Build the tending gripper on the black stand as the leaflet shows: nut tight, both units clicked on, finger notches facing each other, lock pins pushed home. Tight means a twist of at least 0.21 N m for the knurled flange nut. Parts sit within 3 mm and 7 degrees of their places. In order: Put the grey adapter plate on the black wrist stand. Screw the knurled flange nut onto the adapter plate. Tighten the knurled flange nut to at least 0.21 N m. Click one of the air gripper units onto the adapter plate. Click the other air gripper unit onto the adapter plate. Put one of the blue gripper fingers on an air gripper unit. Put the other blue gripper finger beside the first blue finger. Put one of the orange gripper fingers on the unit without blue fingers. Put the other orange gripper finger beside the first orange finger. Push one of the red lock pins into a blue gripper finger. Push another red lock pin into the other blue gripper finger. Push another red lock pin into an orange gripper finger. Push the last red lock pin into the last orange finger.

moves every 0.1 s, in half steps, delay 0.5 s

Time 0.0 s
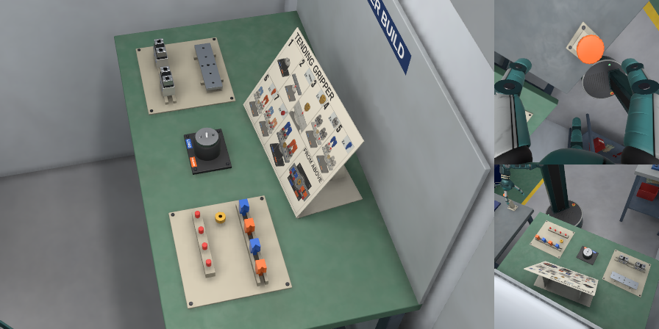C553 R487847358502600498407501464148t500416653i573542653m427542653e408810365

hold
R498498507501498494500t500506500i495497500m505497500
R494498519500496487500t500512500i490494500m510494500
R490496543501492474500t500511500i490494500m510494500
R486494568501486462500t500508500i491495500m509495500
R479492588502482453500t500506500i491495500m509495500
R475490604503480448500t500505500i491495500m509495500
R477492612503478450500t500506500i491495500m509495500
R479496613503476460500t500507500i491495500m509495500
R481498612504474472500t500508500i490494500m510494500
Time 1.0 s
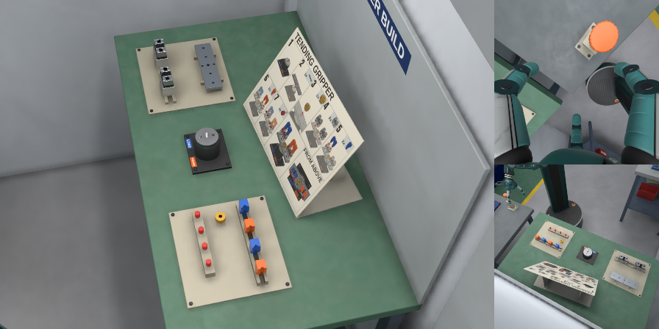C553 R486846366521598500411519459125t500429653i561535653m439535653e397815369

R481500612505474484500t500508500i490494500m510494500
R482504613504472492500t500508500i496498500m504498500
R483506615502470499500t500508500i496498500m504498500
R483506615501470504500t500508500
R482508613498470507500t500502500i493496499m507496499
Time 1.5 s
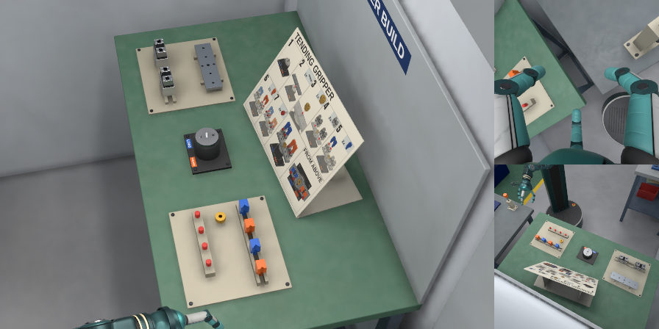C553 R481844397556582510436551443096t500439653i547527653m453527653e373820374

R483508605496472508500t500513498i480489495m520489495
R487508592496474508500t500503499i498499499m502499499
R489506573496480505500i507504501m493504501
R493502548498488504500t500496501
R495502524500494503500
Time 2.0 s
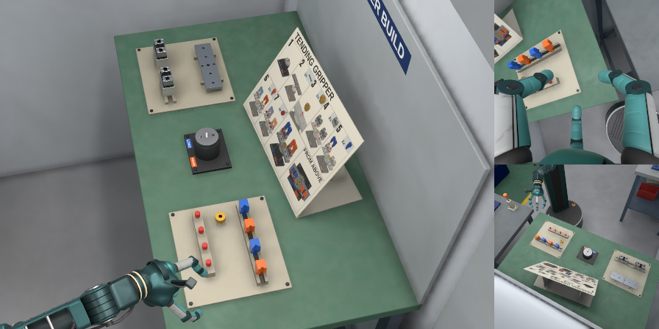C553 R476845428552582525453551428077t500451653i539523653m461523653e378819378

hold
hold
hold
hold
B503500502
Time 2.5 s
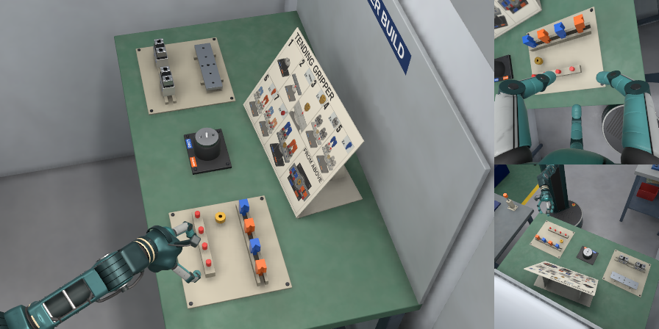C553 R474847446544585529463547420076t500454653i540523652m460523652e385818383

B512500509
B524500518
B535501527
R502504513 B545501535
R501504512 B553502540
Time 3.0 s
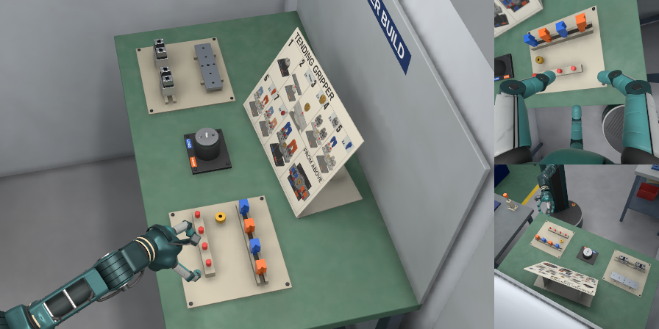C553 R473846447544585530463547420076t500454653i540523652m460523652e385818383

B559502545
R498500501500498500500 B562503547
B563503548
B563503547
R498500501 B560503544
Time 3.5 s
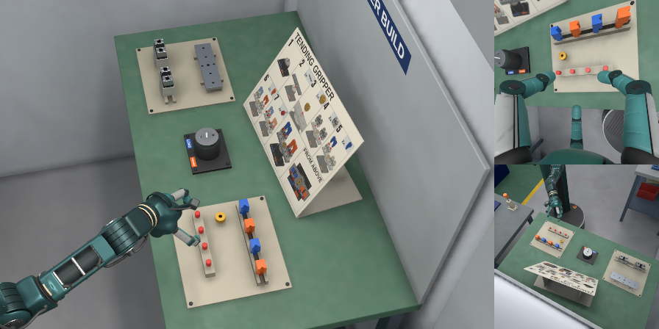C553 R470847477540585535472547416076t500454653i540523652m460523652e389818405

B555502540
B547502534
B538501528
R500496493 B527501520
R501496492 B516500511
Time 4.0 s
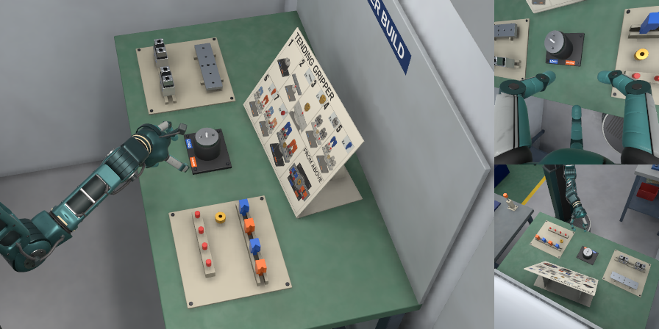C553 R457847528533585541489547413076t500454653i540523652m460523652e390818442

B507500503
R502496493 B508500498
B517500494
B528500490
B539500487
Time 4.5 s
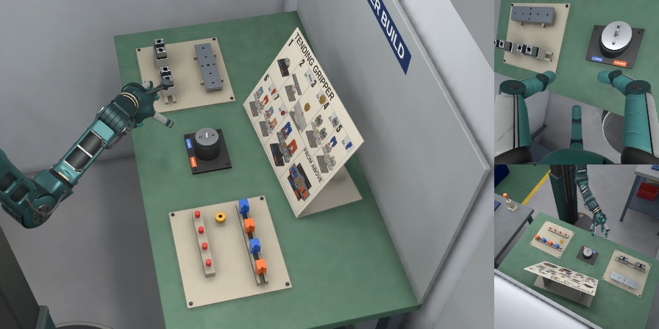C553 R447847555529585544497547412076t500454653i540523652m460523652e388818462

B547500484
B554499481
B560499479
R502500496500502500500 B564499479
B566499478
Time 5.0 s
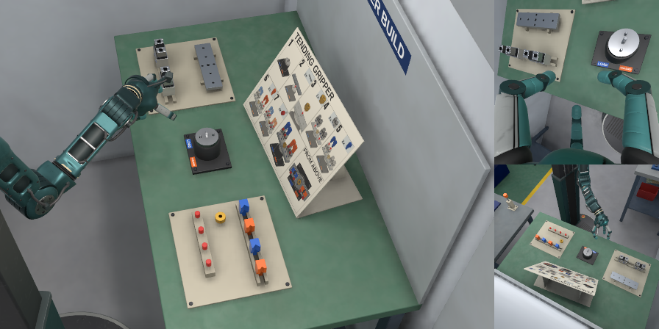C553 R450846563530585544495548412076t500454653i540523652m460523652e390818474

B566499478
B565499479
B562499479
B557499481
B551499483
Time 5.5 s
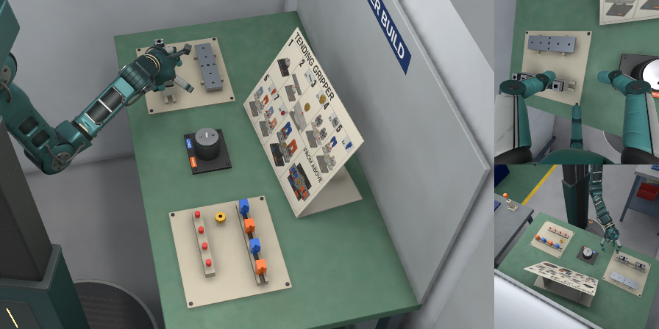C553 R463847590534585541487547413076t500454653i540523652m460523652e395818505

R498498497 B542499486
B533499490
B524500494
B513500497
R499496496
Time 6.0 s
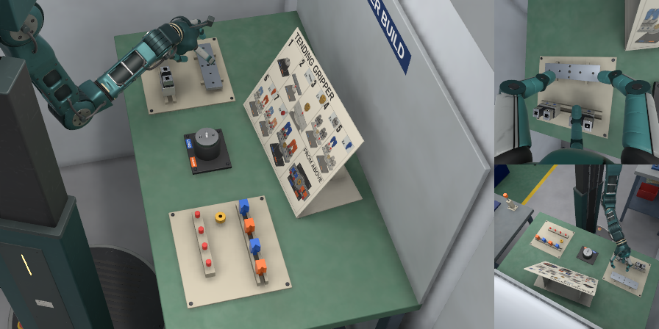C553 R477847617537585538481547414076t500454653i540523652m460523652e403818537

hold
hold
hold
hold
hold
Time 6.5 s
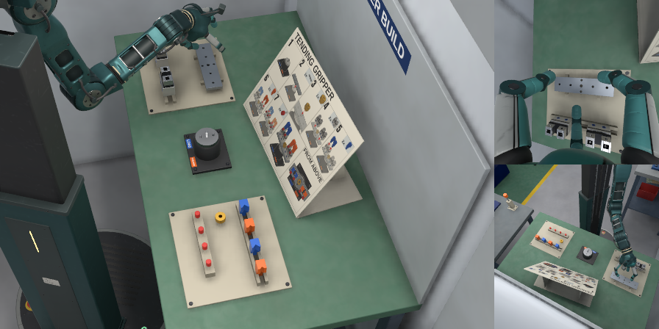C553 R482847625538585537478547414076t500454653i540523652m460523652e406818547

hold
hold
hold
R498506501
R498518504502500499500
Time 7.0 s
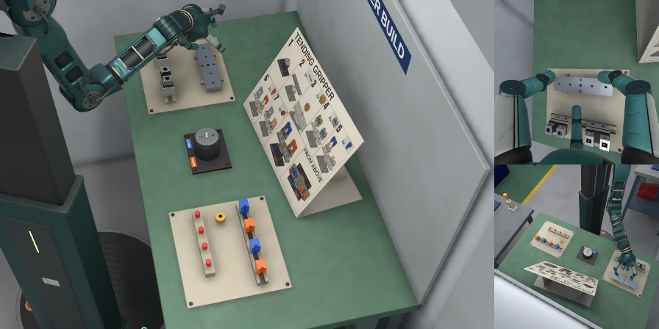C553 R481847625537585537479547414076t500454653i540523652m460523652e406818547

R495534506
R494544509502498499500
R493548510
R493546508500498500500
R495536506
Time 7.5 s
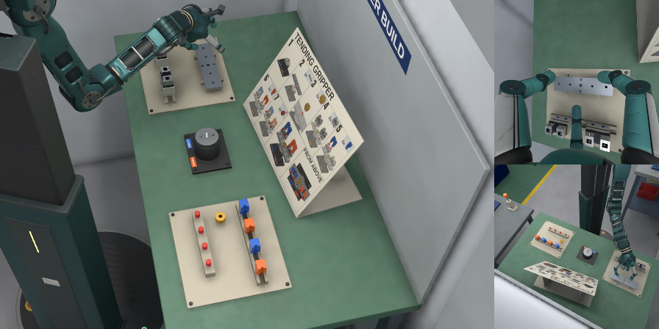C553 R481849625538584538479548415076t500454653i540523652m460523652e405818546

R499522506498498501500
R500510503
hold
hold
hold
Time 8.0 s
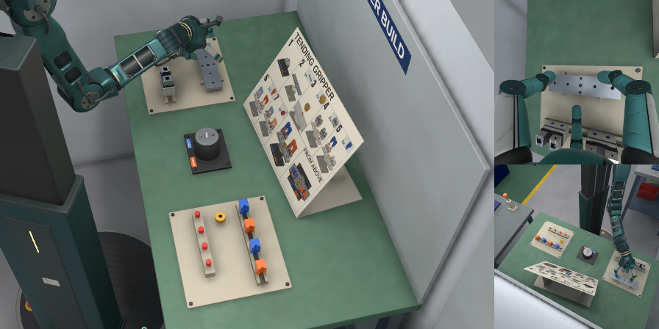C553 R479861627537584539480548415076t500454653i540523652m460523652e405818547

R502506503493500508500
R506512508483500518500
R512522516470500530500
R516532518459500538500
R518538517459500538500
R514538515465500534500
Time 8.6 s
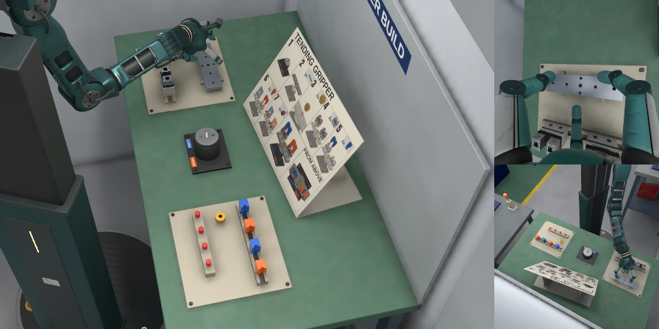C553 R480862628535586537479545413076t500454653i540523652m460523652e406818548

R506534508477500522500
R501530502487500510500
R497526500
R498516501
R500508500
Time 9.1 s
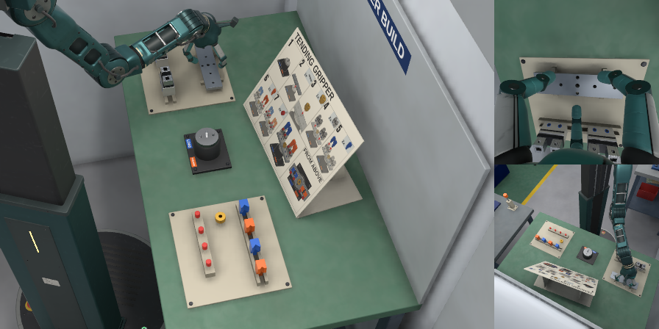C553 R482871631507599509471511405076t500454653i540523652m460523652e426805567

hold
hold
hold
Rt500503500i498499500m502499500
Rt500505500i496498500m504498500
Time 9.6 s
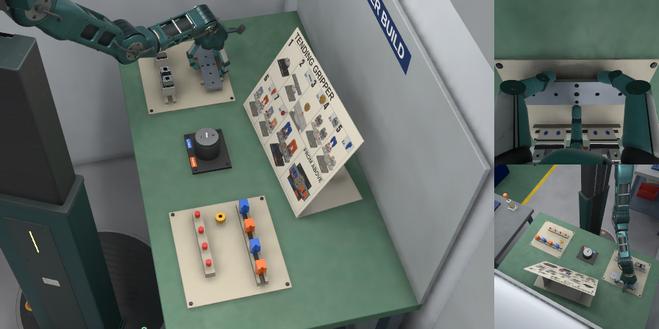C553 R482877631500600500471500404076t500454653i540523652m460523652e431801572

Rt500505500i496498500m504497500
Rt500506500i496497500m504497500
Rt500501500i496497500m500500499
Ri496497500m500500499
Ri495497500
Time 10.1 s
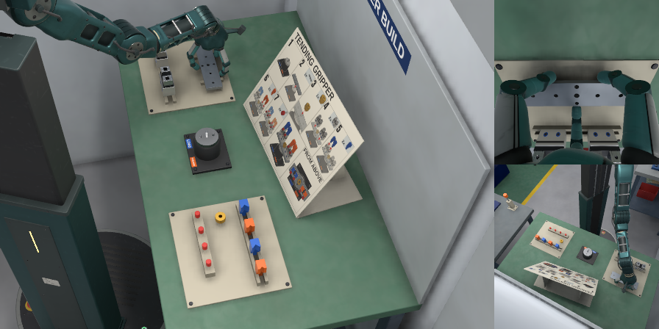C553 R483877631500600500471500404072t500456653i539522652m461522653e431801571

Rm500500501
Rt500502499i498499499m501499500
Rt500508498i492496498m509495499
Rt500513497i486492495m516491496
Rt500515496i482490493m520489494
Rt500512497m519489495
R500496500i487493495
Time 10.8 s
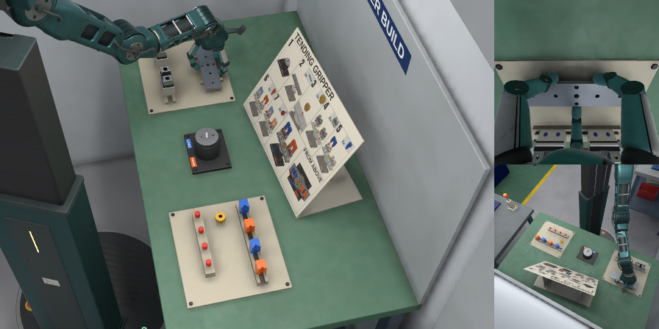C553 R483877631500600500471500404067t500459653i533519653m461523653e431801571

R500490500t500507498
R500480490503500498500
R500470477507500492500
R498460451510500487500
R499450428515500484500
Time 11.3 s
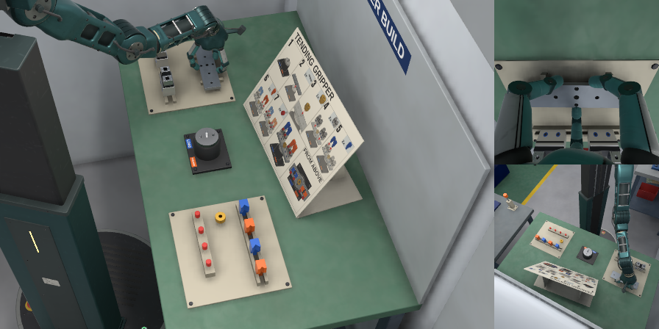C553 R483877631500600500471500404055t500468651i526515650m461523652e431801571

R500450410516500481500
R501450402513500478500
R502452399510500480500
R503452398505502484500
R503456398498502491500
